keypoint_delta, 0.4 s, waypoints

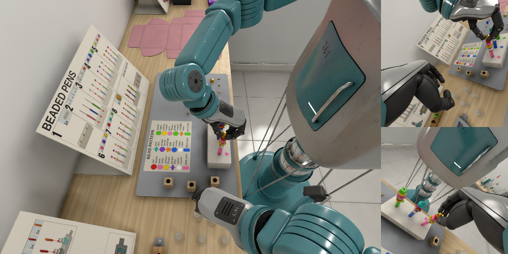R 86 484 297, -1 100 0, 100 1 -6, 7, tips 15 35 124, 24 58 125, 7 56 125. L 48 448 84, 0 100 1, 85 0 -53, 13, tips 17 -27 106, 17 -66 107, 6 -44 74. Base. Camera 660, -1 84 55, 100 1 0

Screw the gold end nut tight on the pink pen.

R499500501517499514486499486t501509498i499495499m500497499 L500500502504500494497500499t500500500i500500501m500500499 B500500500
